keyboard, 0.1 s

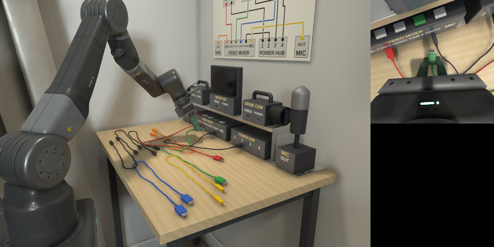R 40 320 1084, 44 89 10, 24 -1 -97, 20. Base. Camera 375, -1 27 96, 100 3 0

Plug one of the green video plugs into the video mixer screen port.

> a4 f1 w18 q3 x20
